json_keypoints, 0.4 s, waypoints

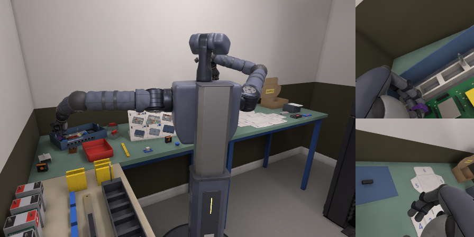R 561 -179 330, 0 1 -100, 88 -47 0, 29, tips 15 25 124, 24 69 125, 7 69 125, -10 40 66, -21 39 60. L 391 796 49, 5 2 -100, -71 -70 -5, 3, tips 15 -38 123, 24 -55 126, 7 -57 125, -10 -43 56, -22 -42 51. Base. Camera -870 237 547, 94 -12 -31, -12 -99 1
{"right": {"points": [561.0, -179.6, 449.5, 539.3, -167.3, 329.6, 582.8, -190.6, 329.5], "thumb": [15.4, 24.9, 124.1], "index": [23.5, 69.4, 125.5], "middle": [6.6, 69.1, 125.2], "ring": [-9.9, 40.5, 66.4], "little": [-21.2, 38.9, 59.7]}, "left": {"points": [385.8, 792.8, 169.1, 383.1, 787.8, 48.7, 399.4, 803.8, 49.9], "thumb": [14.7, -38.0, 123.4], "index": [24.3, -55.1, 126.2], "middle": [6.8, -56.7, 125.2], "ring": [-10.3, -43.0, 55.7], "little": [-21.8, -41.6, 50.8]}, "base": [0.0, 0.0, 0.000]}

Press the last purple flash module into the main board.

{"right": {"points": [560.7, -180.6, 449.1, 538.9, -168.1, 329.2, 582.4, -191.4, 329.0], "thumb": [15.6, 25.4, 124.1], "index": [24.0, 69.0, 124.9], "little": [-21.0, 38.9, 59.8]}, "left": {"points": [385.7, 791.8, 171.1, 379.6, 783.6, 50.5, 402.7, 806.1, 52.1], "thumb": [14.5, -32.5, 122.9], "index": [23.8, -61.5, 125.5], "middle": [6.9, -61.9, 124.8], "ring": [-10.7, -42.5, 56.2], "little": [-21.3, -41.6, 50.8]}, "base": [-0.1, 0.0, 0.000]}
